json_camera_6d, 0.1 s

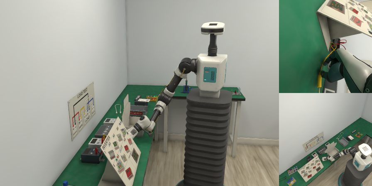R -119 366 1879, -67 62 41, -34 24 -91, 8, tips 13 31 124, 15 64 126, 6 44 74, -10 40 66, -22 39 60. Base. Camera 920, -1 -96 -30
{"arm": {"position": [-0.119, 0.366, 1.879], "rotation": [0.660, 0.750, -0.051, -0.340, 0.237, -0.910], "gripper": 0.008, "thumb": [0.013, 0.031, 0.124], "index": [0.015, 0.064, 0.126], "middle": [0.006, 0.044, 0.074], "ring": [-0.010, 0.040, 0.066], "little": [-0.022, 0.039, 0.060]}, "base": [0.000, 0.000, 0.000]}

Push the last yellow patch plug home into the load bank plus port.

{"arm": {"position": [-0.094, 0.367, 1.882], "rotation": [0.674, 0.738, -0.023, -0.299, 0.245, -0.922], "gripper": 0.010, "thumb": [0.017, 0.028, 0.125], "index": [0.015, 0.064, 0.126], "middle": [0.006, 0.044, 0.075], "ring": [-0.010, 0.040, 0.066], "little": [-0.022, 0.039, 0.060]}, "base": [0.000, 0.000, 0.000]}
